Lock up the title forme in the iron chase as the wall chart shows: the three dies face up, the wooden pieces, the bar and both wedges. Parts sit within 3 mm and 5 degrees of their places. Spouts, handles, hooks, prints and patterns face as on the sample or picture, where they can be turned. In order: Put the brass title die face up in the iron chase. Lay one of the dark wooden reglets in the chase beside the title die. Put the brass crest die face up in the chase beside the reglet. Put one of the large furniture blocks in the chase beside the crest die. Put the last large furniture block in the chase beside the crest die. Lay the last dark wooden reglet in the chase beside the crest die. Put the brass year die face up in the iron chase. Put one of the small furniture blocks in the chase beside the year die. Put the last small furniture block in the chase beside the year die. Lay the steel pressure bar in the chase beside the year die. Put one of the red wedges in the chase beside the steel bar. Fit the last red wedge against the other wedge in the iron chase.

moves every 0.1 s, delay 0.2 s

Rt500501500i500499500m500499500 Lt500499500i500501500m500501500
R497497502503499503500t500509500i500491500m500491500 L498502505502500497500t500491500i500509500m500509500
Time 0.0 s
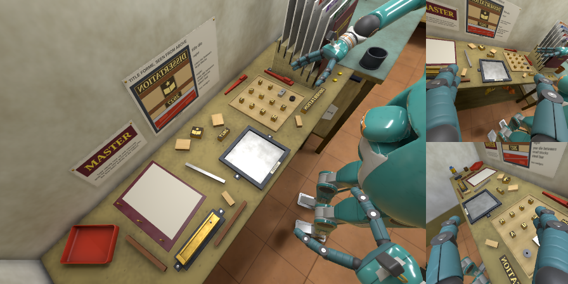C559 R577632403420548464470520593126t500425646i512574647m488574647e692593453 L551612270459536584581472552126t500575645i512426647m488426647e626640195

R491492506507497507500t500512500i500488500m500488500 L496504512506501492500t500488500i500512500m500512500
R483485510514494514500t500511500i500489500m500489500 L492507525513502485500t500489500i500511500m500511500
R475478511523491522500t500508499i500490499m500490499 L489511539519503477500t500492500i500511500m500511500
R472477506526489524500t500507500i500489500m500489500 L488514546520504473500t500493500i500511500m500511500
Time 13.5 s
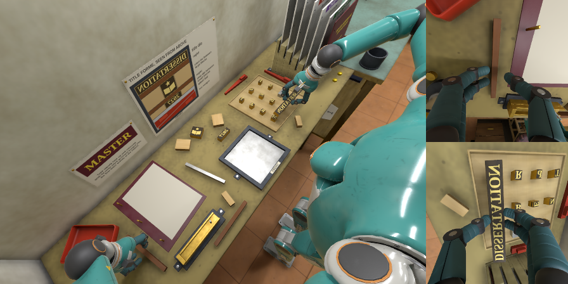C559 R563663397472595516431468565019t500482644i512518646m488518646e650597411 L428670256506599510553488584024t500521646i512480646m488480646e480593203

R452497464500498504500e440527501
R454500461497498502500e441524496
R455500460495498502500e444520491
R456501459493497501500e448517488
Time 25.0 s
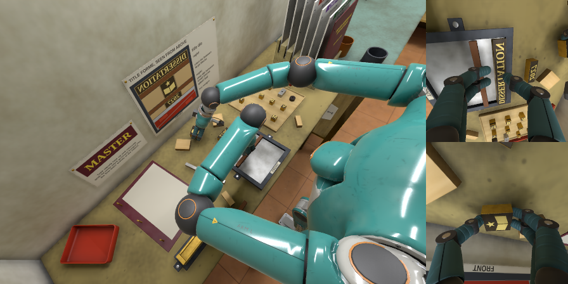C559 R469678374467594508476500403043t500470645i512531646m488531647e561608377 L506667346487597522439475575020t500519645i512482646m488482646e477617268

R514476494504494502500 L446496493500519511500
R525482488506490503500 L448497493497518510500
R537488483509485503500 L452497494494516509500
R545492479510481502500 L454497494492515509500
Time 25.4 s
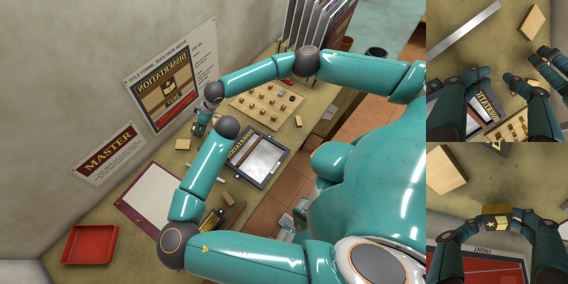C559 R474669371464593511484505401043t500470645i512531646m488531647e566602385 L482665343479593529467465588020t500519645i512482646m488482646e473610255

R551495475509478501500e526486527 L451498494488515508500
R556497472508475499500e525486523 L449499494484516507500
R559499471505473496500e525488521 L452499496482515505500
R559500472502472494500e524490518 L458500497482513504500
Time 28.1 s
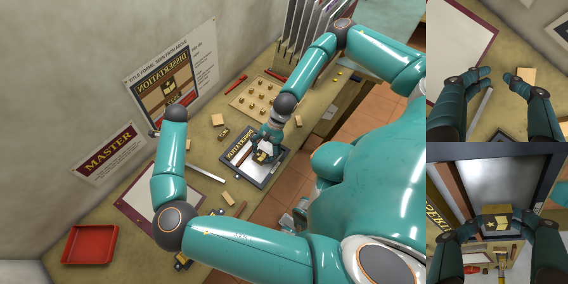C559 R532677341478594475576500435043t500470645i512531646m488531647e595600408 L446664340471596503508499600020t500519645i512482646m488482646e473601264

R489498509
R490499508500500501500
R493499506
R496499503
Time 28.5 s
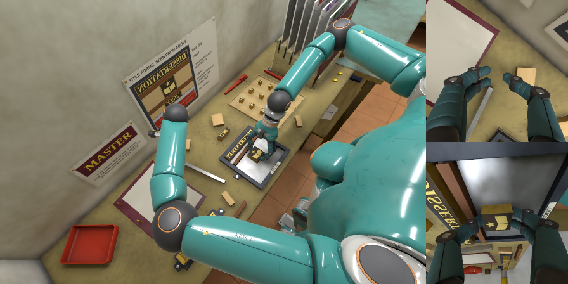C559 R528677345478594475576500435043t500470645i512531646m488531647e595600407 L446664340471596503508499600020t500519645i512482646m488482646e473601264

hold
hold
hold
R499499501
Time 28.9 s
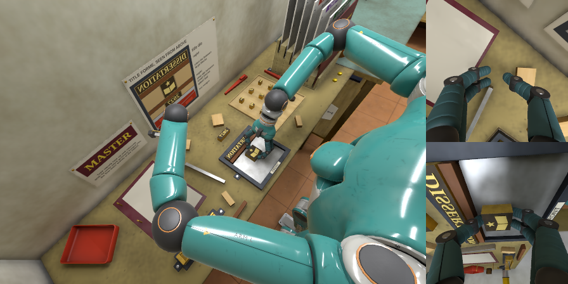C559 R527677346477594475576501435043t500470645i512531646m488531647e594600407 L446664340471596503508499600020t500519645i512482646m488482646e473601264

R498499502
R497498503
R496498503
R496498503
hold
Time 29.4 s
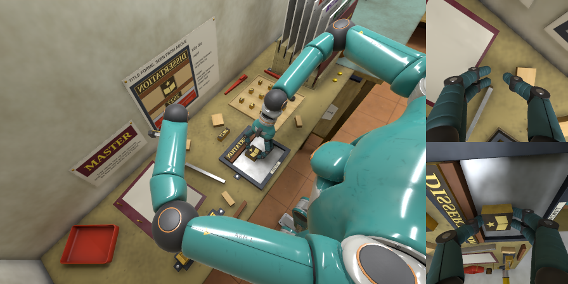C559 R526677347478594474576500435043t500471645i512531647m488531647e594600407 L447664340471596503508499600020t500519645i512482646m488482646e473601264

R499499501
R500499500
hold
hold
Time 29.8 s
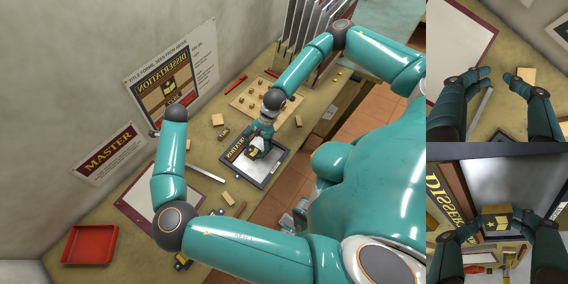C559 R526677347478594475576501435043t500471645i512531647m488531647e594600407 L446664340471596503508499600020t500519645i512482646m488482646e473601264

R500500500t500516496i500487497m500486497 Lt500509500i500492500m500491500
Rt500499500i500499500m500499500 Lt500510500i500491500
Rt500498500i500501500m500501500 Lt500508500
Rt500497500i500502500m500502500
Rt500496500i500503500m500503500
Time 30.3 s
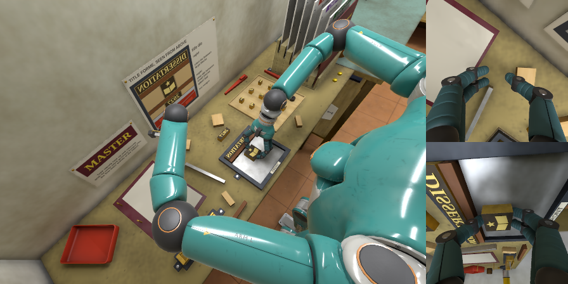C559 R526677347477594475576501435046t500470645i512532647m488532647e594600407 L446664340471596503508499600034t500526645i512475646m488475646e473601264

hold
Rt500495500i500502500
hold
Rt500494501i500500499
Rt500494501i500500499
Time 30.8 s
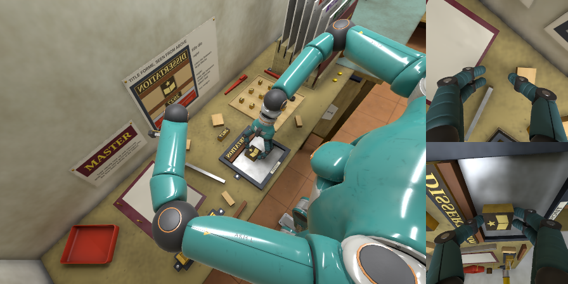C559 R526677346477594474576501435050t500469644i512536647m488535647e594600407 L446664340471596503508499600038t500528645i512473646m488473646e473601264

R500498501t500493501i500499500 L500500503
R499495501t500493501i500500501 L502499507
R499491502t500493501 L504500513
R499487502t500493501 L506502521
R498485503501503499500t500495500 L507505526
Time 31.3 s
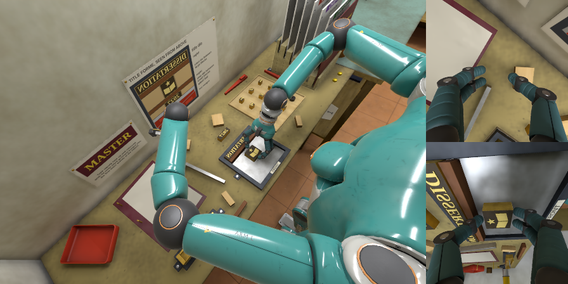C559 R526675346477594475576501435053t500466645i512536647m488535647e595599407 L447664343471596503508499600038t500528645i512473646m488473646e474602267

R496485505501509499500t500500499e499486499 L507507528
R490488511502519499500t500502500 L507509525501500501500
R484492518502530499500i500500499 L506510522
R479496523501537499500 L505511516
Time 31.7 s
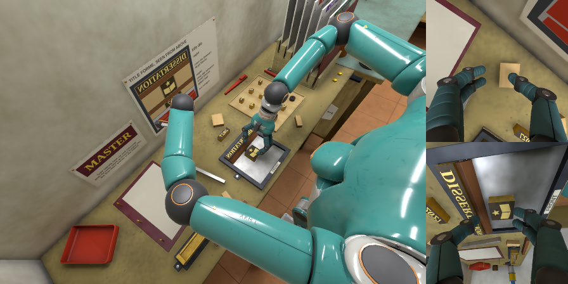C559 R524669350475595480565501424056t500462645i512536647m488535647e594593407 L451667354471596503509499600038t500528645i512473646m488473646e479603278

R476497525501540499500 L503506511
R476498525500541499500 L501503506
R476499525499542500500
R476501526499542500500
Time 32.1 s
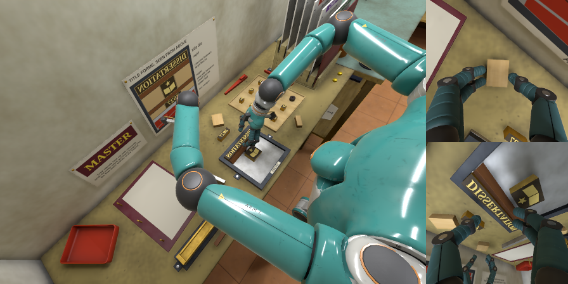C559 R514667360470595497514501401055t500463645i512535646m488535647e590594405 L452670359470595504508499600038t500528645i512473646m488473646e482605284

R476502526499542500500e481502489
R475502526499542500500e480502487
R475502526499542500500e479504485
R475502525499541501500e477505482
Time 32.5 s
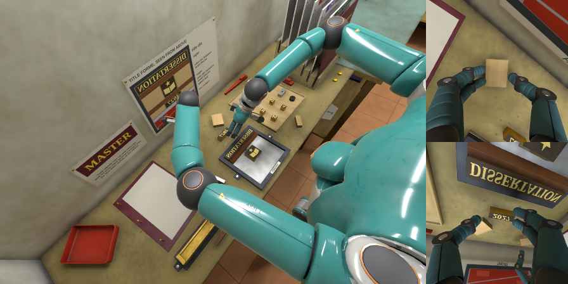C559 R504668373473595514452499412055t500463645i512535646m488535647e583595401 L452671359470595504508499600038t500528645i512473646m488473646e482606284

R475503525500542500500
R476503524501539500500
R478504522501535500500
R483503517502528500500
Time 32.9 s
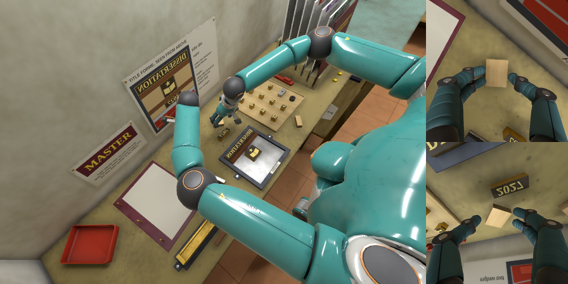C559 R494669384486596526411499455055t500463645i512535646m488535647e572598392 L452670359470595504508499600038t500528645i512473646m488473646e482605284

R489502511502518500500
R494501507502509500500
R498500503501504500500
hold
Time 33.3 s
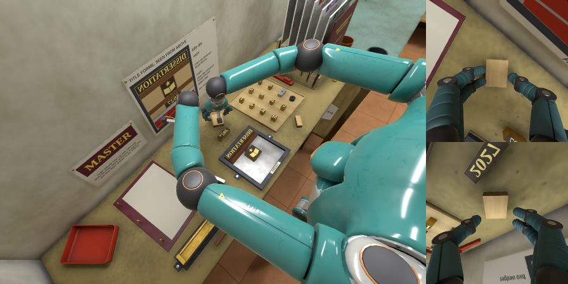C559 R489671390495595531401500484055t500463645i512535646m488535647e564601384 L452671359470595504508499600038t500528645i512473646m488473646e482605284

hold
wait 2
Lt500509500i500492500m500491500
L500501500t500511500i500489500m500489500
L500502500
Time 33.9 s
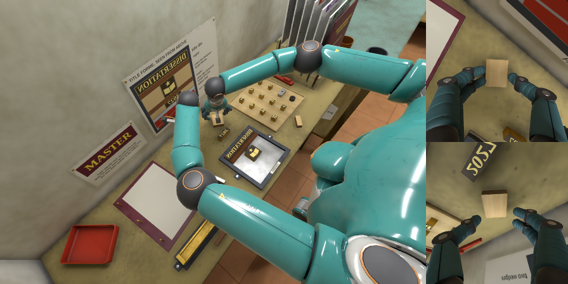C559 R489671390496595531401500485055t500463645i512535646m488535647e564601383 L452671359470595504508499600041t500530646i512471647m488472646e482605284

L500503500
L500504500
L500504499
L500505499
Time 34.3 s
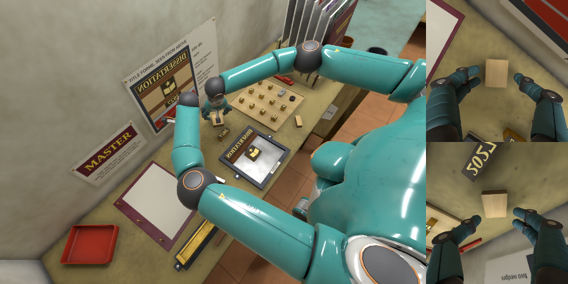C559 R489671390496595531401500485055t500463645i512535646m488535647e564601383 L452672359470595504508499600059t500539645i512462646m488463646e482606284

L500506500
L500510500
L500513500
L500514500
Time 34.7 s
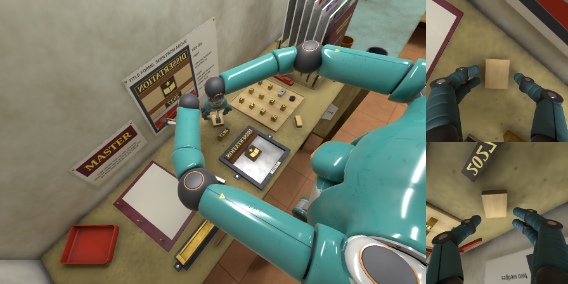C559 R489670390496595531401500485055t500463645i512535646m488535647e564601383 L452675359470595504508499600059t500539645i512462646m488463646e483607284

L500512500
L500508500
L500505501
hold
